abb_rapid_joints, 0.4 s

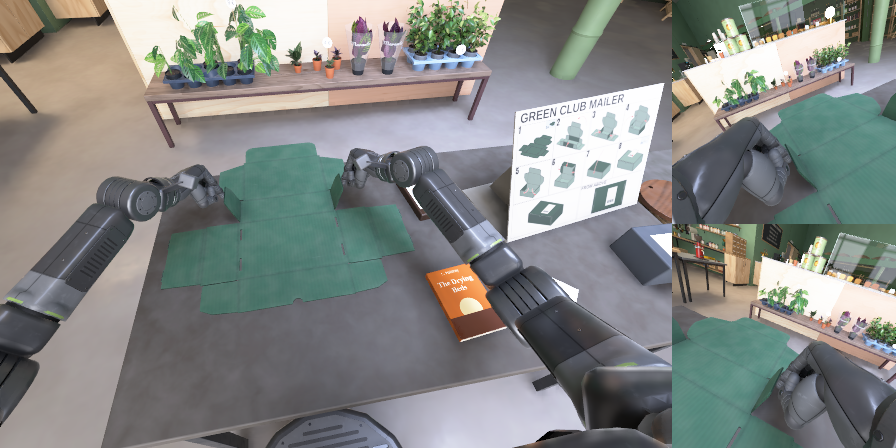R joints 42 23 -30 76 44 -49 19, 646 -140 72, 17 42 -89, 97 9 23, 0, tips 21 44 80, 17 49 125, 7 43 74, -10 40 66, -22 39 60. L joints 48 33 -44 77 52 -41 27, 645 167 73, 17 -41 -89, -97 8 -23, 0, tips 21 -44 80, 17 -52 126, 6 -44 74, -10 -40 67, -22 -39 60. Torso joints 290. Base. Head -10 48. Camera 92 -13 595, 62 -12 -77, -17 -98 1
T_ROB_R: MoveAbsJ [42.1,23.0,-29.8,76.5,44.3,-48.7,19.2], vmax, fine, tool0;
T_ROB_R: g_MoveTo 0.0;
T_ROB_R: Set_thumb [21.3,44.1,80.3];
T_ROB_R: Set_index [17.3,48.9,124.9];
T_ROB_R: Set_middle [6.6,43.1,74.2];
T_ROB_R: Set_ring [-9.8,40.3,66.2];
T_ROB_R: Set_little [-22.4,39.0,59.6];
T_ROB_L: MoveAbsJ [47.7,33.1,-44.0,77.0,52.0,-41.2,26.6], vmax, fine, tool0;
T_ROB_L: g_MoveTo 0.0;
T_ROB_L: Set_thumb [21.2,-44.2,80.2];
T_ROB_L: Set_index [16.5,-51.7,125.7];
T_ROB_L: Set_middle [6.0,-43.6,74.5];
T_ROB_L: Set_ring [-9.8,-40.2,66.6];
T_ROB_L: Set_little [-22.4,-39.0,59.6];
Set_torso [289.9];
Set_base [0.0,0.0,0.0];
Set_head [-10.0,48.0];

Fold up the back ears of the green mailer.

T_ROB_R: MoveAbsJ [42.1,16.3,-32.4,74.7,35.7,-47.8,24.6], vmax, fine, tool0;
T_ROB_R: Set_index [17.4,48.7,125.2];
T_ROB_R: Set_middle [6.6,43.1,74.1];
T_ROB_R: Set_ring [-9.8,40.3,66.1];
T_ROB_R: Set_little [-22.4,39.0,59.5];
T_ROB_L: MoveAbsJ [47.3,25.9,-45.4,75.8,41.6,-41.9,33.4], vmax, fine, tool0;
T_ROB_L: Set_thumb [21.4,-44.9,80.8];
T_ROB_L: Set_index [16.6,-50.7,125.5];
T_ROB_L: Set_middle [6.0,-43.5,74.7];
T_ROB_L: Set_ring [-9.6,-39.9,67.1];
T_ROB_L: Set_little [-22.4,-39.0,59.5];
Set_base [-0.1,0.0,0.0];
